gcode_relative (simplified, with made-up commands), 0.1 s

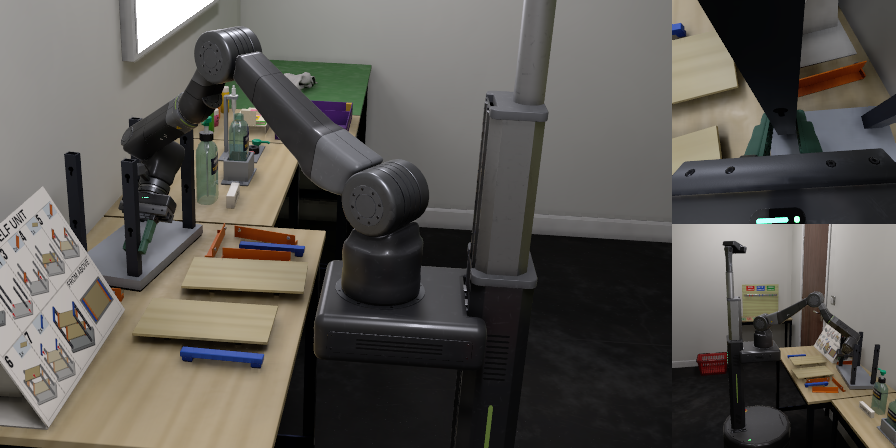R 594 -241 870, 13 69 -71, 98 -18 0, 26. Base. Camera 36 1530 1669, 7 -92 -37, -100 -9 3

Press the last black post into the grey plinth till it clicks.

G91 G1 X0.0 Y0.0 Z0.0 A0.0 B0.0 C0.0 S0.4
